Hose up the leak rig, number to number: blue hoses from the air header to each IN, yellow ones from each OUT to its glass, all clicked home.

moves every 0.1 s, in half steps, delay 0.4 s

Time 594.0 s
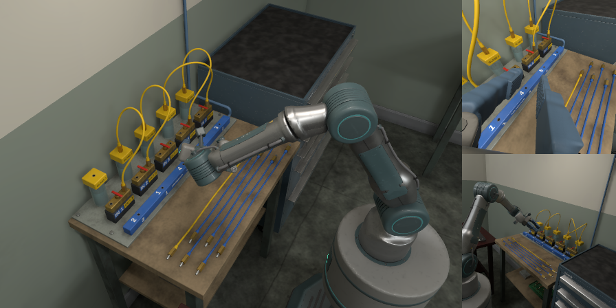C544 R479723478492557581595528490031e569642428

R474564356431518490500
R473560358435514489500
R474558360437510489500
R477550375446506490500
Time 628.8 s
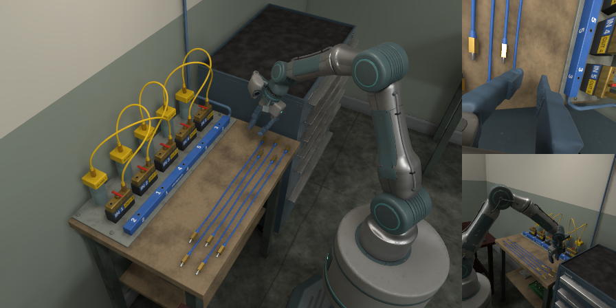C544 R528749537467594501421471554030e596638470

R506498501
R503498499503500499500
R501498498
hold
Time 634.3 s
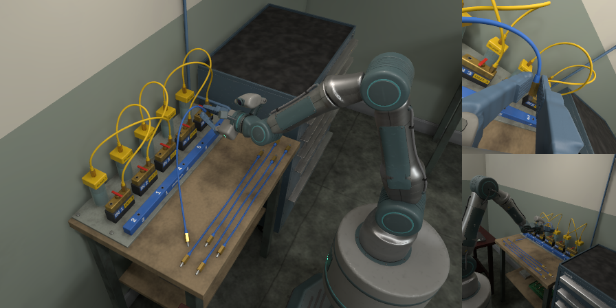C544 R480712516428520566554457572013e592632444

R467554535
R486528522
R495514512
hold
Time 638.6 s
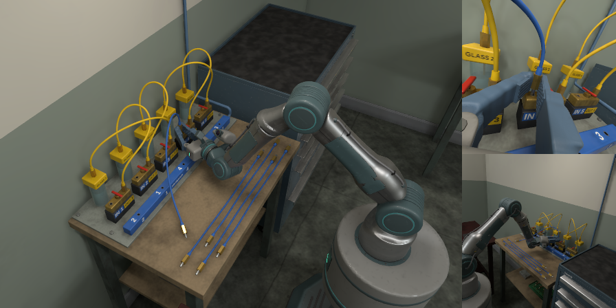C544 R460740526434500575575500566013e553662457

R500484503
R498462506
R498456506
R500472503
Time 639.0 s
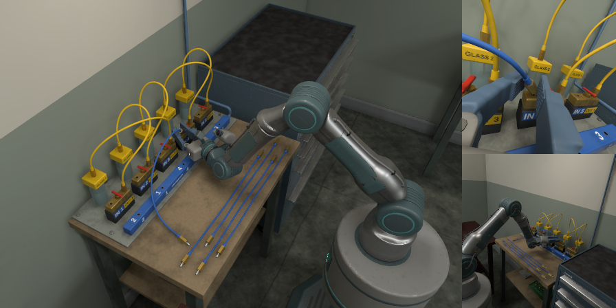C544 R460740527434500575575500566023e553662457

hold
hold
hold
hold
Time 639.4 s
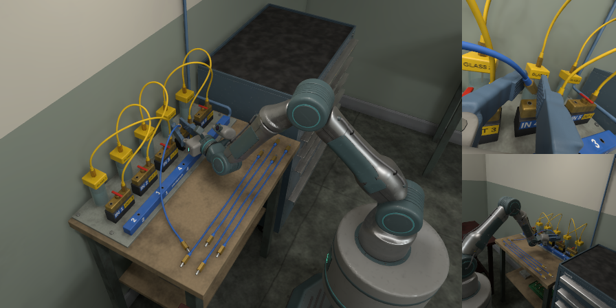C544 R459734527434500575575500566023e555659457

R503498500501500498490
R503498500501500498490
R503498500500500500490
R501496498499500502484
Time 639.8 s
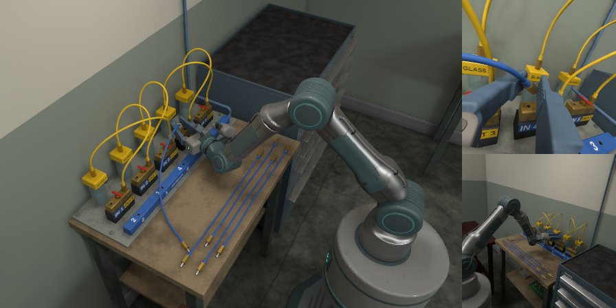C544 R459733528434500575575500566023e556658456

hold
hold
hold
R501498498
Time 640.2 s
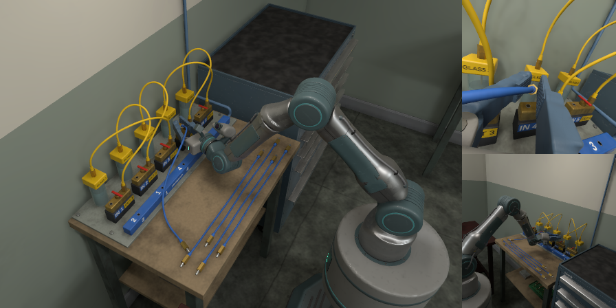C544 R459733528434500575575500566015e556658457

hold
hold
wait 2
R500506500498500499500
R500514500497500497500
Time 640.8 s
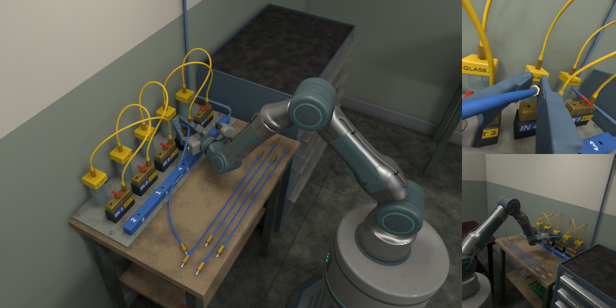C544 R459733527434500575575500566013e556658456

R500520500497500497500
R500520500497500497500
R502520501
R503516500498500499500
R503510500
hold
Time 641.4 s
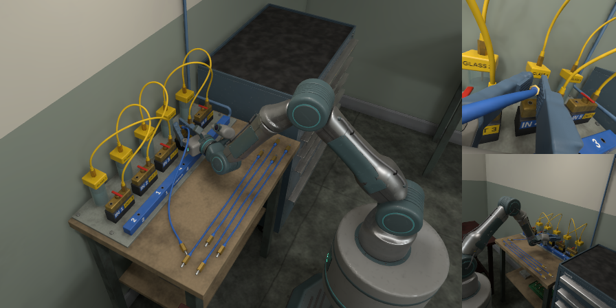C544 R459736528434502575575500566013e555659457

hold
R501494498
R503482497503500503500
R503468497505500504500
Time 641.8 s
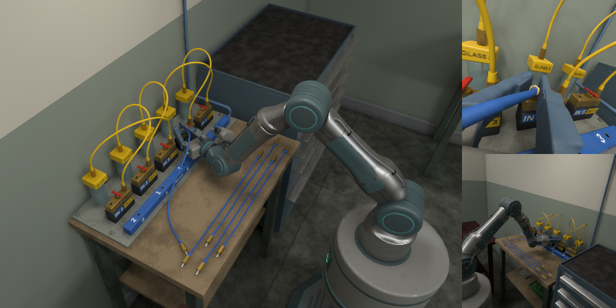C544 R459740528434504575575500566013e553661457

R504466498505500504500
R504472498503500503500
R503482500
hold
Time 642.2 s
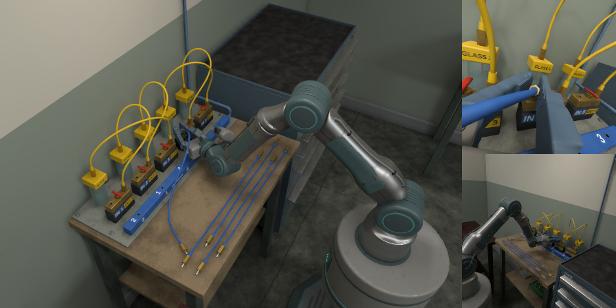C544 R459739528434503575575500566013e554661457

hold
R501498498
hold
hold
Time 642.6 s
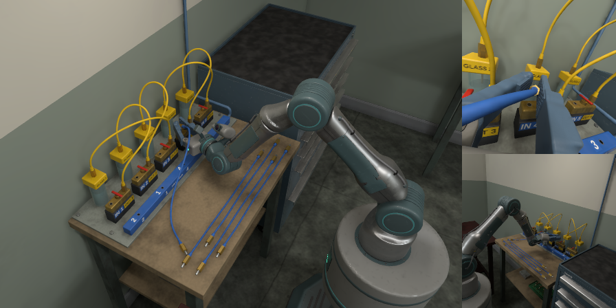C544 R459734527434500575575500566013e555659456

R503498500500500500510
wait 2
R501496498
hold
R503496500
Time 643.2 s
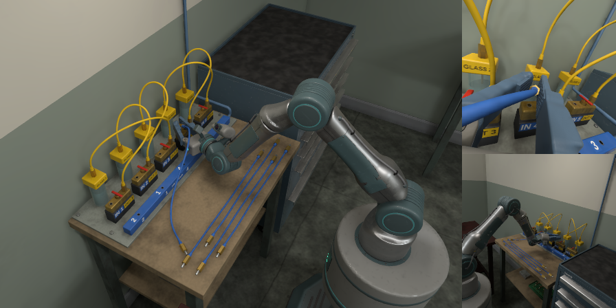C544 R459734527434500575575500566015e555659456

R503496500
R503488500
R503484500
R503486500
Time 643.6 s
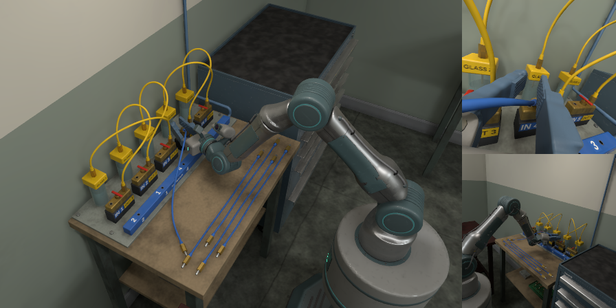C544 R459734527434500575575500566023e555659456

hold
hold
hold
R503496500500500500477
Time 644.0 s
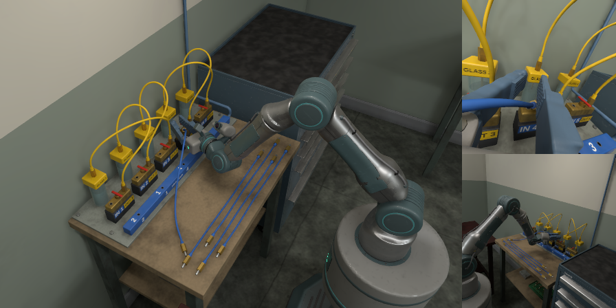C544 R459732527434500575575500566023e556658456

hold
hold
hold
hold
hold
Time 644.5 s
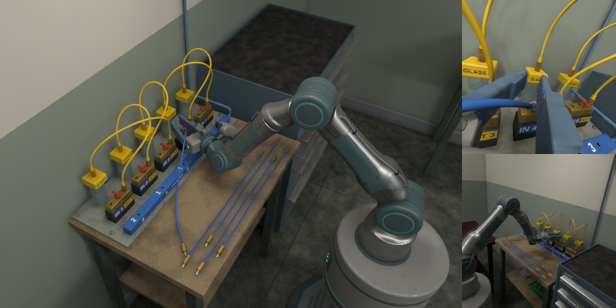C544 R459732528434500575575500566022e556657456

hold
R500498497
hold
hold
hold
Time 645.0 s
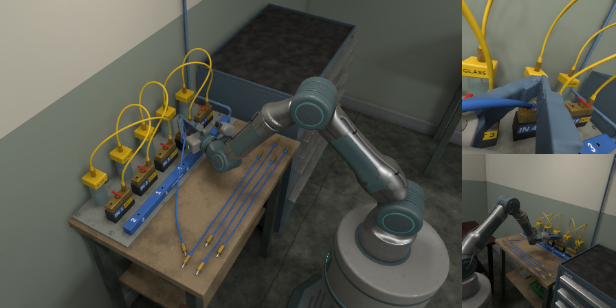C544 R459732528434500575575500566000e557657456

hold
R498504499
R497514497498500499500
R498520499497500497500
R501518498
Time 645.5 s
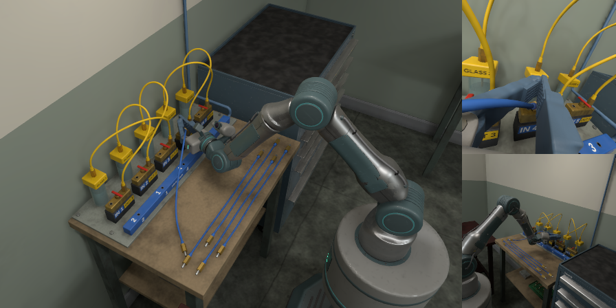C544 R459732527434500575575500566000e556657456

R502518501496500499500
R500518500
R500518500497500497500
R501518498
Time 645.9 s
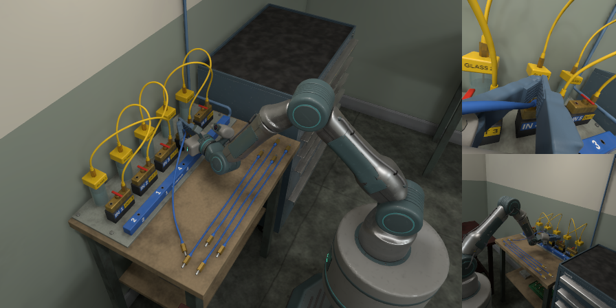C544 R458735527434502575575499566000e555659456

R503518500
hold
hold
R501514498
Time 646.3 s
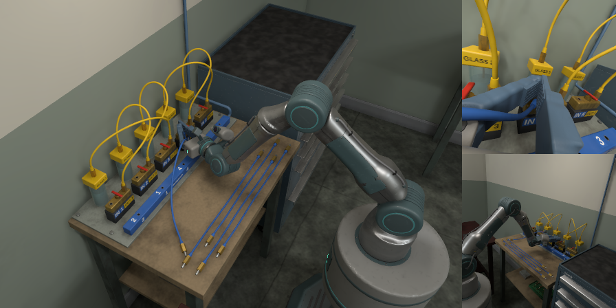C544 R458738527434503576576500566000e554660457

R501500498500500500500
R503486497503500503500
R504478498
R505476497502500504500
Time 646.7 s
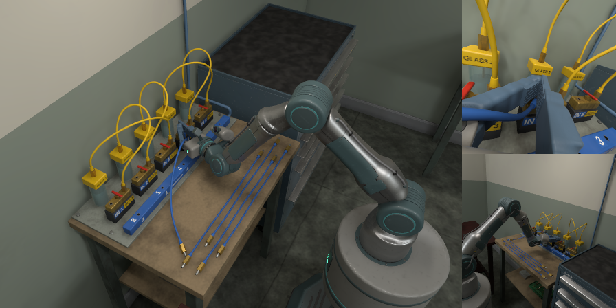C544 R458738527434502576576500566000e553661457

R504484498
hold
hold
hold
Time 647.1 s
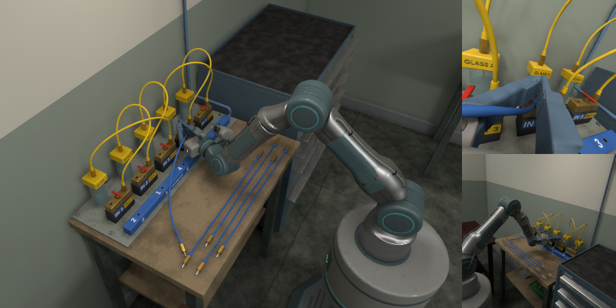C544 R458736527434501576576500566000e554660457

hold
hold
R503496500500500500524
hold
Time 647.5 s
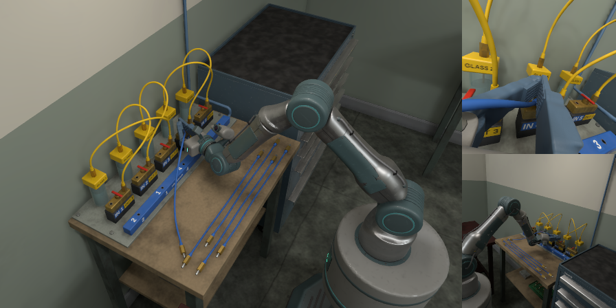C544 R458735527434500576576500566000e555659456

hold
R501498498
R504498498
R512500495
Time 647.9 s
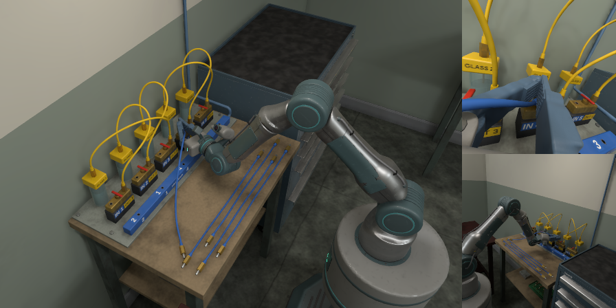C544 R458735527434500576576500566001e555659456

R524502491
R526508485
R522514484
R513516488
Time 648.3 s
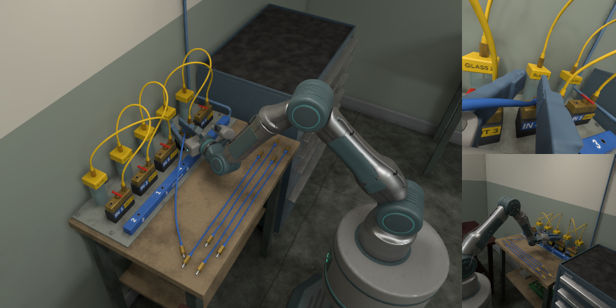C544 R459735527435500576576500565024e555659456

R509514492
hold
hold
hold
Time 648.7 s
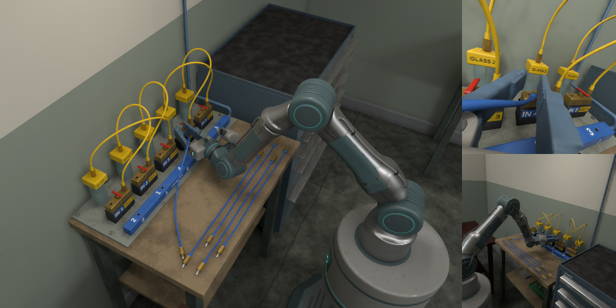C544 R463737524434500575575500566024e555658456

hold
hold
hold
hold
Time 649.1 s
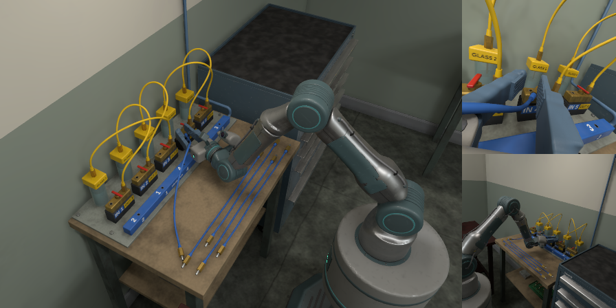C544 R464738524434499576576500566024e555659456

hold
hold
hold
hold
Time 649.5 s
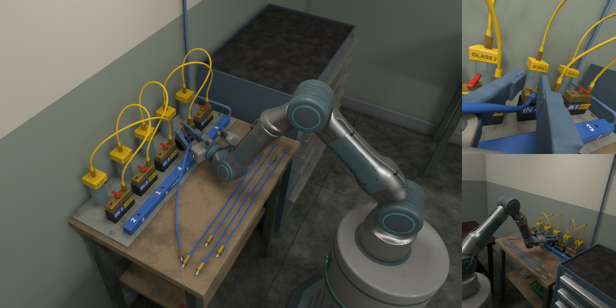C544 R464738524434499576576500566024e555659456

hold
hold
hold
hold
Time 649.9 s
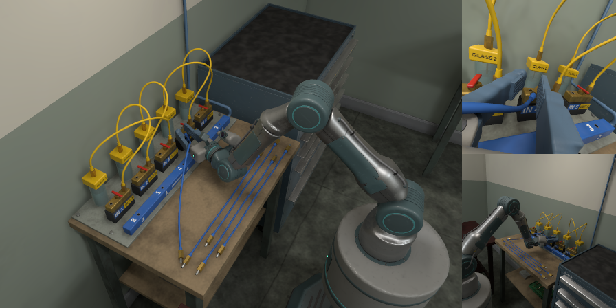C544 R464738524434499576576500566024e555659456

hold
R508498497500514500500
R514496496500528500500
R516498493498532499500
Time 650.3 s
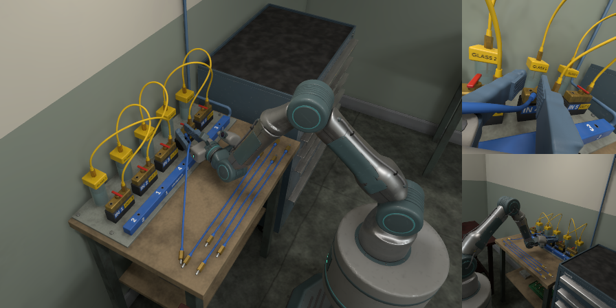C544 R464738524434499576576500566024e555659456

R515502493498528499500
R510510495500518500500
R505516499
hold
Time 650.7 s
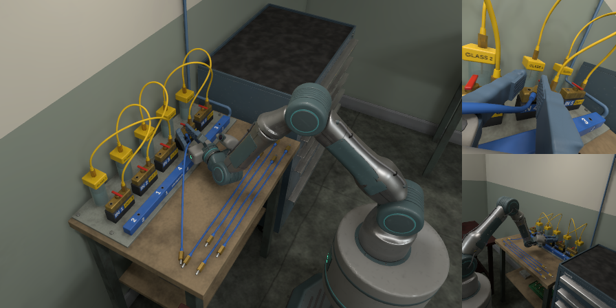C544 R465738523444499583583500556024e553660453

hold
hold
hold
R492498498500500500476
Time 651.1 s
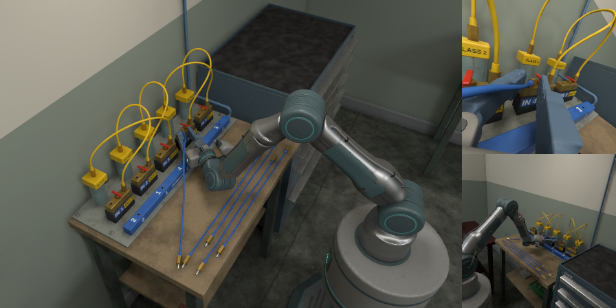C544 R467741522453500588588500547024e549663450

R485496494
R487496495
R495496497
hold
R503496499
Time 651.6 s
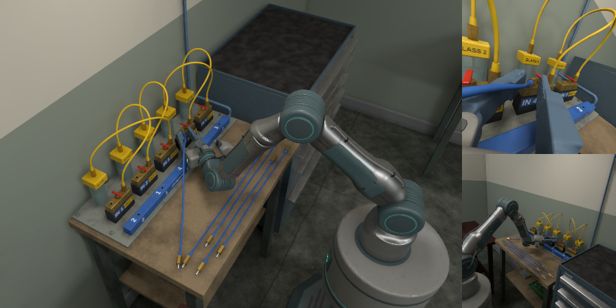C544 R466741522453499588588500547024e549663450

R505484496
R505472491
R508462484
R513462480
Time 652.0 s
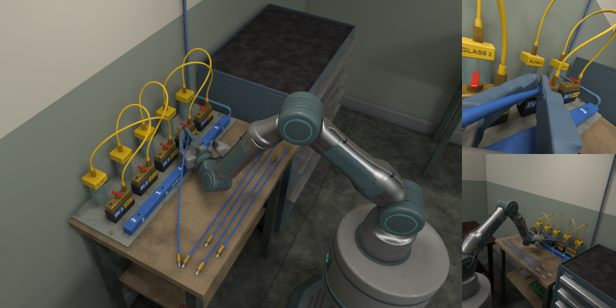C544 R464741522453499588588499547005e548664449

R510474485
hold
hold
R502498501
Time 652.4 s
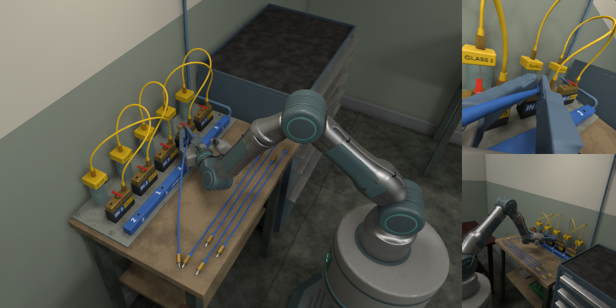C544 R464736520453499588588499547005e551661448

hold
hold
hold
R504496502
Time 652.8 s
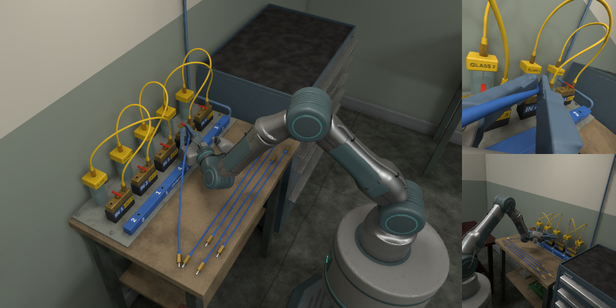C544 R465734518453500588588499547005e552658446

hold
hold
hold
R518490471
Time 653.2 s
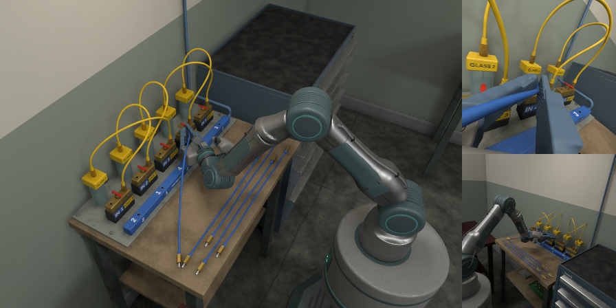C544 R465734518453499588588499547005e552658446

R534482448499500497500
R544482447504504480500
R545490467508510459500
R543498486511512447500
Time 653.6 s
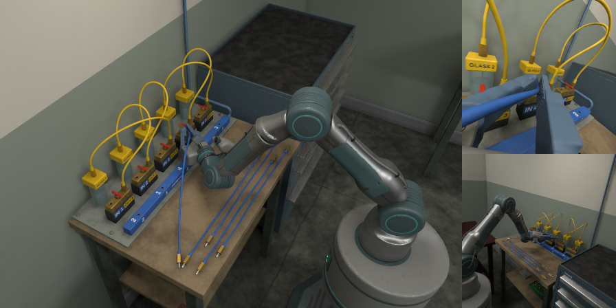C544 R466733518453499588588499547005e552658446

R545502499510512445500
R544504509508512445500
R541504515506512443500
R539506516505510443500
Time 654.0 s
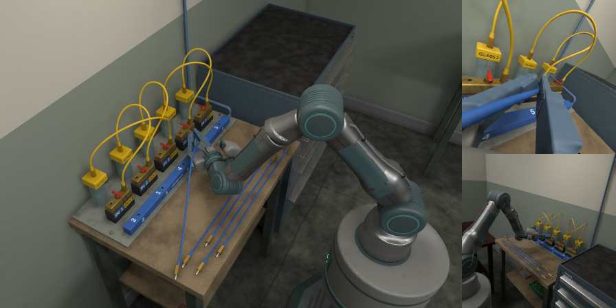C544 R474731509457505590588480543005e557652441

R537508518502510443500
R535506517501508443500
R534506517498506443500
R535508516494504443500
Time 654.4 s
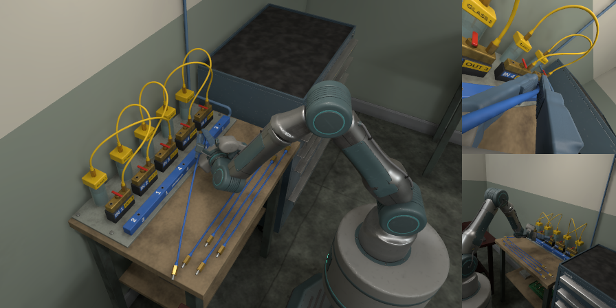C544 R483732510468515594575444534005e561649439

R535508516491502443500
R534506514491500444500
R534506515488498444500
R535508516484496445500
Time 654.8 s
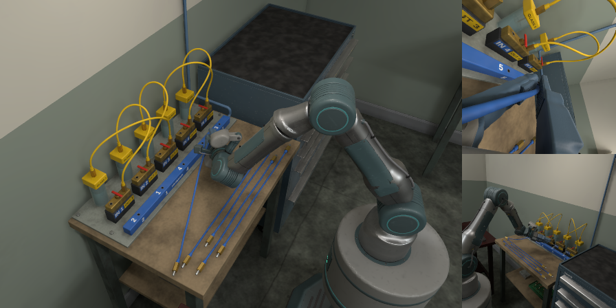C544 R490735514481525595548418531005e563647440

R534508516482494446500
R535508515480490446500
R535508514478488447500
R536508515475486450500
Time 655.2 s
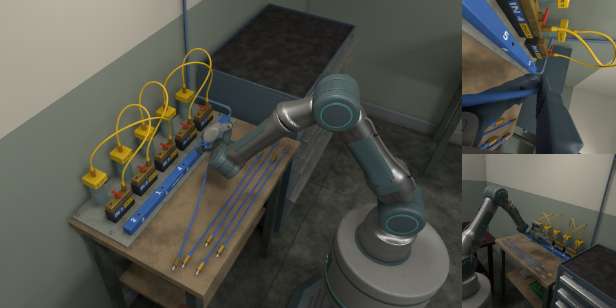C544 R496737517494538592512408538005e566645441

R535508517474484451500
R535510516473482453500
R537512514470480454500
R536516516468476458500
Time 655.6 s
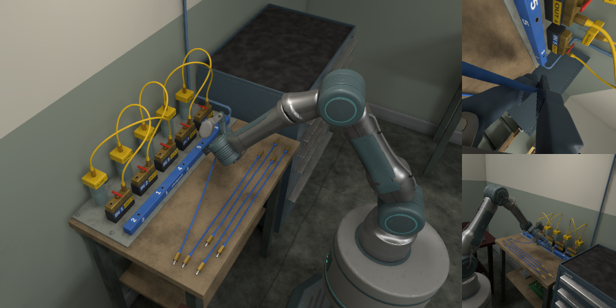C544 R503739520504551586475417550005e569643444

R535520516467474458500
R535526515467472461500
R533534514466470464500
R531542514466470468500
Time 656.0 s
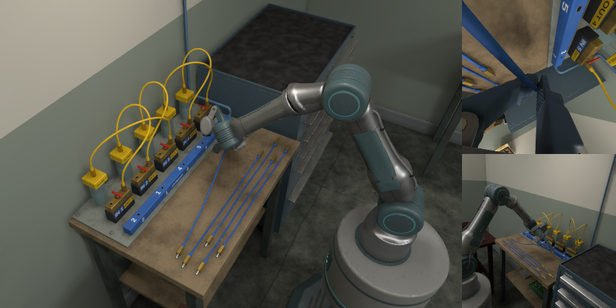C544 R510742523513565575443443559005e572642447

R529552514470474473500
R525554514481484484500
R520552511
R513534505499498498500
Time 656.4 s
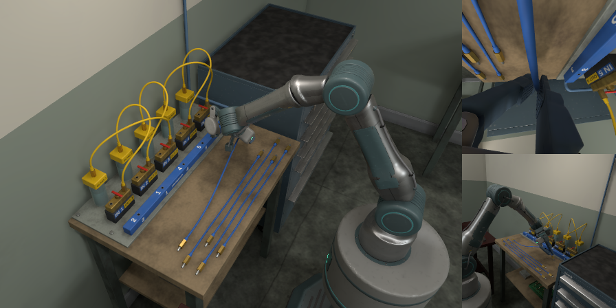C544 R517748527518577561420475555005e574642452

R508516503
hold
hold
R502500499
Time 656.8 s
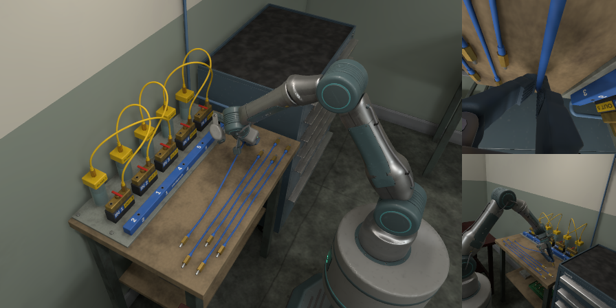C544 R521759529521582554413490549005e572645458

hold
hold
hold
R502498499499500503524
